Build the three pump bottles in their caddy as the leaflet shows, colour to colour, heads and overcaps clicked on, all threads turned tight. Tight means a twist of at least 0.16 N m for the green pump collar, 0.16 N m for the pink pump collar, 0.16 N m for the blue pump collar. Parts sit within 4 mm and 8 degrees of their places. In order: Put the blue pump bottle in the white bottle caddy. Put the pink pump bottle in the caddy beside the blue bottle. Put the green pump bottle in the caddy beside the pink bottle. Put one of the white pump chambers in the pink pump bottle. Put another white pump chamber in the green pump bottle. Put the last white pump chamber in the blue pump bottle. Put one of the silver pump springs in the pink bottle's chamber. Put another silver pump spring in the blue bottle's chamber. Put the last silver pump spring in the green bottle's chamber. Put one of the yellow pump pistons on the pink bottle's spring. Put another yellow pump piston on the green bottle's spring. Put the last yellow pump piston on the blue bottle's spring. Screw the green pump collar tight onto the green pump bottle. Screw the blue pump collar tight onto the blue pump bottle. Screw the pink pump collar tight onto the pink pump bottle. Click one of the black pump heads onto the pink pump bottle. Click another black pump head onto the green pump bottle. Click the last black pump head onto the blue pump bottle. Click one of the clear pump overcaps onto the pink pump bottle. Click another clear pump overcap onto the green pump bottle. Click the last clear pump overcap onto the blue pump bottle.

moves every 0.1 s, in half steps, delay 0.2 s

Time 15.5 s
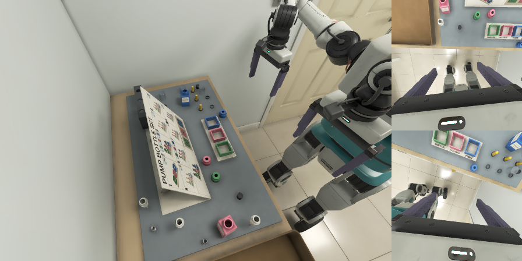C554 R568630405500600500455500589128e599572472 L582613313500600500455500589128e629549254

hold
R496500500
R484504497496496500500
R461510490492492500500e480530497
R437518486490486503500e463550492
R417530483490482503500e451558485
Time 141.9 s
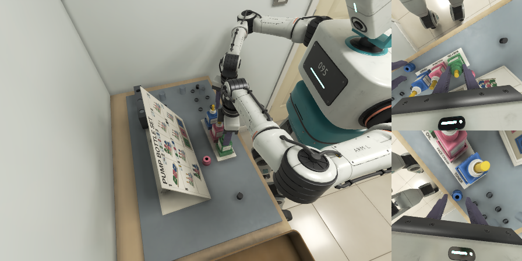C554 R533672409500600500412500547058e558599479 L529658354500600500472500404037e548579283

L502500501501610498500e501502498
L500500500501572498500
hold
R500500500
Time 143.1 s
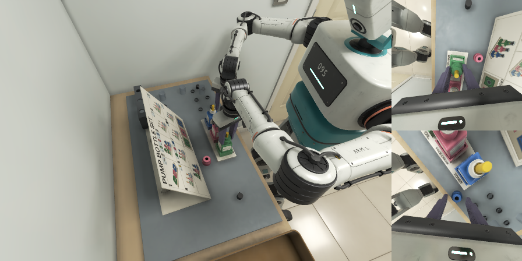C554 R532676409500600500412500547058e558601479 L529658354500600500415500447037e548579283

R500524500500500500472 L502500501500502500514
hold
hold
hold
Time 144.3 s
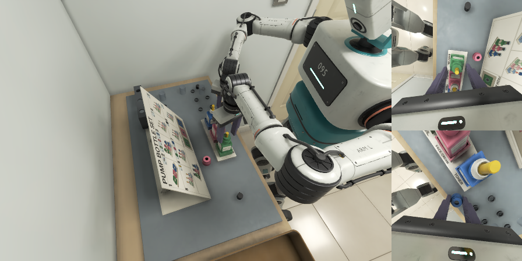C554 R533671407500600500403500525037e558599478 L528646354500600500421500439058e549575282

R526434460500394500500e475462472 L428458453501428498500e510478486
R514434456501394498500 L427520450501422498500e504506487
R497432460501396498500 L442576461500424500500e496530493
R474434468500396500500 L463608475498424501500e492544498
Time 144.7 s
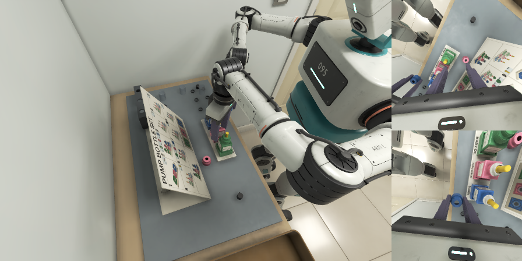C554 R537658399500600500410500457037e552591473 L516640346501600501457501410058e551571279

R455438475499394502500 L479614486498426501500e491548504
R442444484500394500500 L491604493499436502500e493546502
R435452488500398500500 L496586499499448502500e495540505
R438466491498410499500 L498558499499464502500e497526503
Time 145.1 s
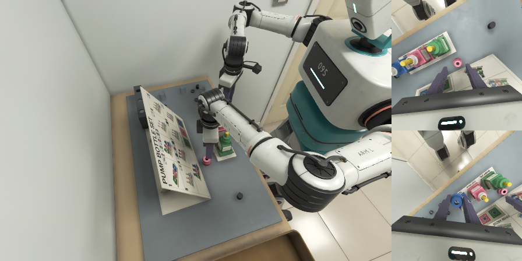C554 R529644394500600501468501405037e548585465 L510663342501600500510500400058e549581280

R448480494499426502500 L500534500500478500500
R466498497499448502500 L500516500500488500500
R484508498499468502500
R494508500499484502500
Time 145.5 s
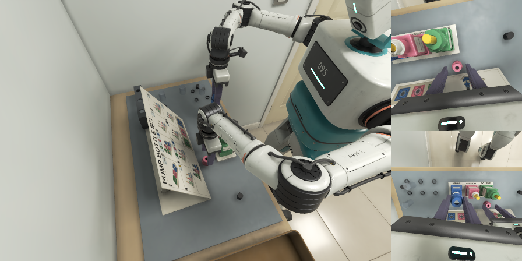C554 R518640392501600500523500403037e546583460 L510672342501600500529500404058e549585281

R500504500
hold
hold
hold
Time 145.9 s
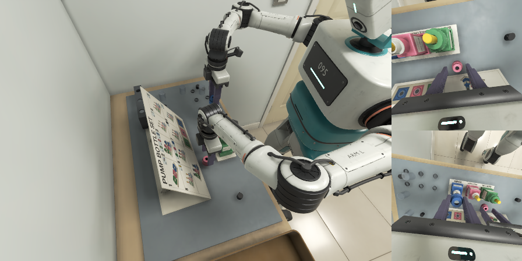C554 R517641392500600500530500404037e546584460 L510672342501600500529500404058e549585281

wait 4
R500512500
R500524500
R500530500
R500532500
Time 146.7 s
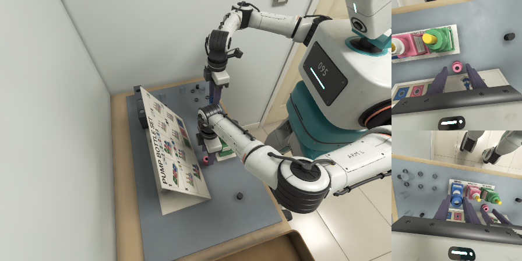C554 R517643392500600500529500404037e546585461 L510672342500600500529500404058e549585280

R500534500
R500536500
R500536500
R500534500
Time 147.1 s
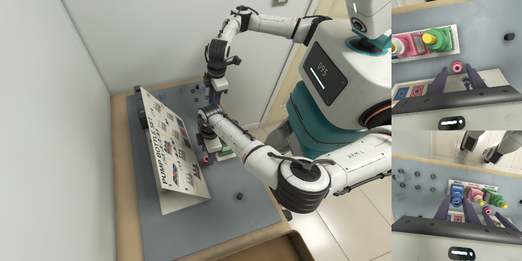C554 R517651392500600500529500404037e546589461 L510672342501600500529500404058e549585280

R500524500
R500516500
hold
hold
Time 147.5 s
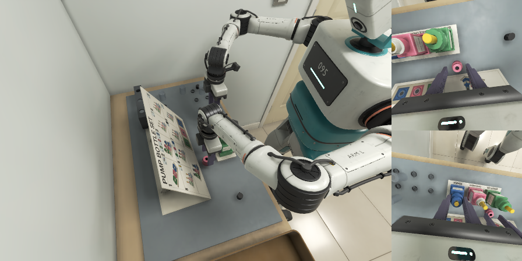C554 R517656392500600500529500404037e546591461 L510672342500600500529500404058e549585280

hold
R500502500500548500500
R500502500500594500500e500500500
R501502498500610500500
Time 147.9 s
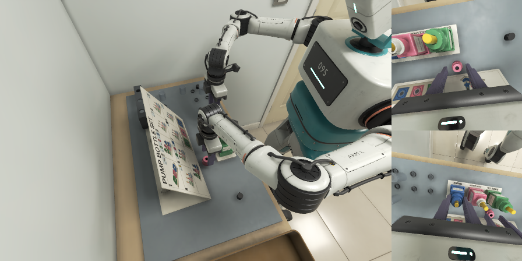C554 R517656392500600500516500401037e546592461 L510672342500600500529500404058e549585280

R499502498498612499500
R499502498498612499500e499498498
R499502496498612499500
R497502495498612499500
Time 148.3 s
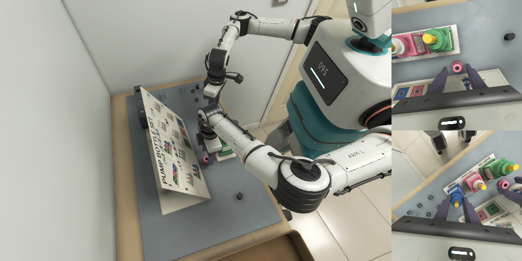C554 R517657392500600501430500429037e546592461 L510672342500600500529500404058e549585281

R497502495498612499500
R497502495498612499500
R495502496500612500500e500502500
R495502496500614500500
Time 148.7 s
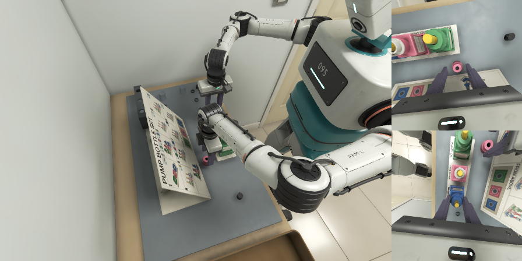C554 R517657391500600500400500495037e546593460 L510672342500600500529500404058e549585281

R495502496499614502500
R497504497499612502500
R496504499499612502500e501502502
R496504499498612499500
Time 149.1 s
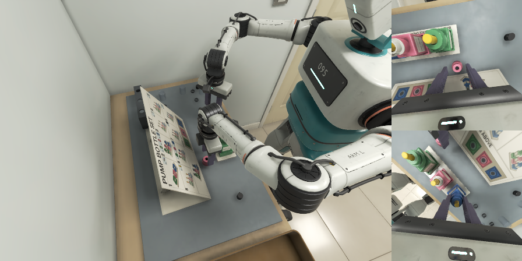C554 R517657391500600501438500578037e546594460 L510672342500600500529500404058e549585280

R496504501498612499500
R496504499499612502500
R496504499499612502500e501502502
R498504499498612501500
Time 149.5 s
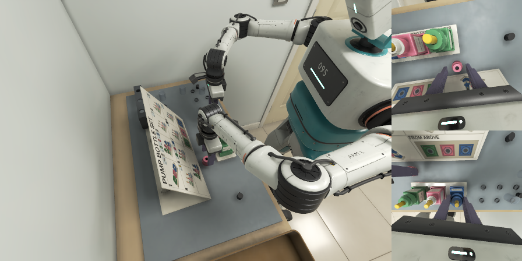C554 R517657392500600501517499599037e546595460 L510672342500600500529500404058e549585280

R498504501498612501500
R498504501498612501500
R498504499498614501500e503504505
R498504499498614501500
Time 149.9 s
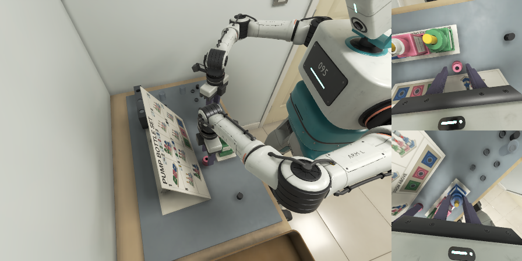C554 R517657392500600501579499562037e546596460 L510672342500600500529500404058e549585280

R498504499498604501500
R498502499498566501500
R496502501499524502500
hold
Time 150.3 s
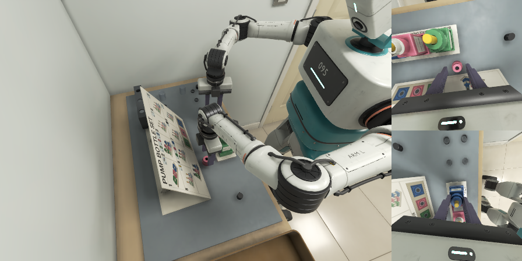C554 R517657392500600500600500497037e546597461 L510672342500600500529500404058e549585281

hold
hold
R500500500500500500500
hold
hold
hold
R498500499500500500510
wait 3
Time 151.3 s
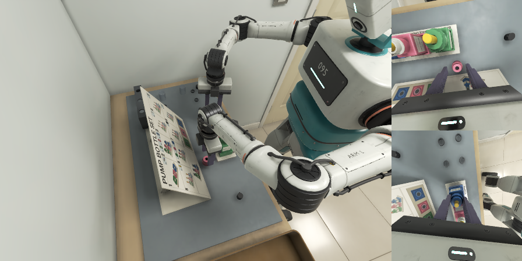C554 R517657392501600500600499495037e546597460 L510672342500600500529500404058e549585281

hold
hold
R500502500500482500500
R500502500499438502500
